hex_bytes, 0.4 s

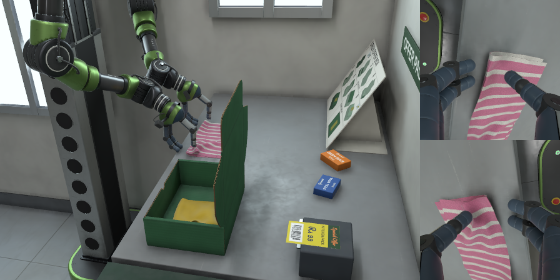R -115 692 1277, 35 93 -15, -85 38 37, 45, tips 0 -31 145, 12 31 147, -12 30 146. L -64 692 1479, 37 93 -3, 92 -37 -9, 37, tips 0 27 146, 12 -26 146, -12 -26 147. Base. Camera 724, -2 47 88, 100 5 0

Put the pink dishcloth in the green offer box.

79D74D65F7B5843960A638008008008007DA7F98007E77FB982A515099208097AEB56800800800800800800800800800800800800
